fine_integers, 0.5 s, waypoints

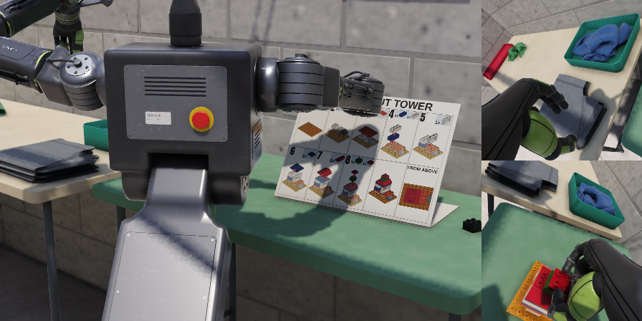R 438 54 118, -9 16 -98, 75 66 4, 16, tips 17 25 106, 17 67 108, 6 44 69, -10 41 61, -21 40 55. L 453 413 331, 0 0 -100, -92 -39 0, 41, tips 15 -19 124, 24 -75 125, 7 -75 125, -10 -40 66, -21 -39 60. Base. Camera -1362 -353 564, 95 17 -25, 17 -98 -1
43837,5426,11817,-12306,-27275,-1594,1570,1731,2454,10627,1721,6697,10781,629,4352,6879,-1023,4085,6139,-2150,4047,5542,45301,41295,33082,26127,-17373,45,4088,1519,-1878,12409,2387,-7464,12529,679,-7468,12515,-960,-4027,6570,-2129,-3921,5956,0,0,0

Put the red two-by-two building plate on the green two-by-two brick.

43335,5561,11903,-12314,-27286,-1569,1387,1690,2512,10620,1730,6457,10652,627,4352,6929,-1044,4063,6142,-2101,3988,5569,45332,41268,33091,26141,-17383,26,4079,1535,-1898,12408,2389,-7446,12527,680,-7458,12515,-962,-4015,6507,-2066,-3889,5971,-5,29,-1
